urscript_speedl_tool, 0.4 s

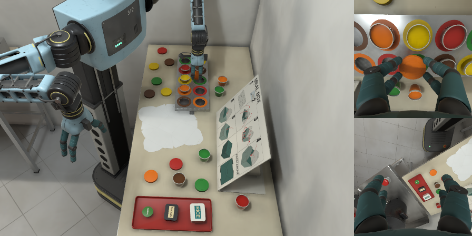R -282 761 550, 0 100 0, 56 0 83, 112, tips 19 -66 131, 19 66 131, -19 66 131, -19 -66 131. L 103 1057 1192, 1 100 0, 4 0 100, 40, tips 19 27 131, 19 -29 131, -19 -31 131, -19 30 131. Base. Camera 1134, 0 76 64, 100 0 0

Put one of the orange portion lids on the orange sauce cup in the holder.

speedl(in_tool([-0.001, -0.001, 0.001, 0.00, 0.00, 0.00]), a=5) # right
rq_move(0) # right
set_thumb([0.000, 0.000, 0.000]) # right
set_index([0.000, 0.000, 0.000]) # right
set_middle([0.000, 0.000, 0.000]) # right
set_ring([0.000, 0.000, 0.000]) # right
speedl(in_tool([0.087, -0.132, 0.004, 0.00, 0.00, 0.00]), a=5) # left
rq_move(198) # left
set_thumb([0.000, 0.000, 0.000]) # left
set_index([0.000, 0.000, 0.000]) # left
set_middle([0.000, 0.000, 0.000]) # left
set_ring([0.000, 0.000, 0.000]) # left
set_base([0.000, 0.000, 0.000])
